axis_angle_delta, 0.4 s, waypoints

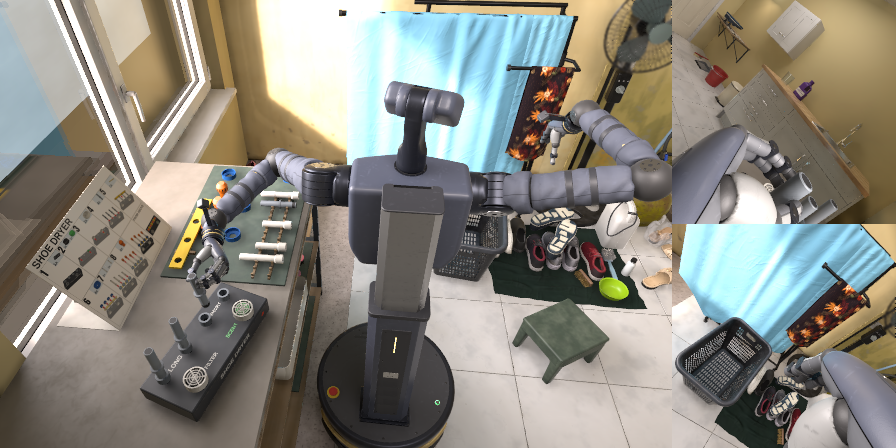R 411 -459 262, 0 0 -100, 100 0 0, 96, tips 15 -12 123, 21 106 124, 4 106 125, -13 107 122, -28 104 102. L -177 521 215, -92 38 -7, 38 92 -4, 16, tips 15 -32 124, 23 -63 125, 6 -63 125, -11 -43 56, -22 -42 51. Base. Camera -861 75 1113, 71 9 -70, 11 -99 -1

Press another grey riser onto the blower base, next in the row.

right position: 0.0 0.0 0.0
left position: -1.6 -0.3 -1.6; rotation: 0.71 0.57 0.42 4.6; gripper: 0.1; thumb: 0.2 -2.4 -0.9; index: -0.2 1.2 -0.4; middle: 0.0 1.2 -0.5; ring: 0.0 0.0 0.0; little: 0.0 0.0 0.0
base: 0.0 0.0 0.0
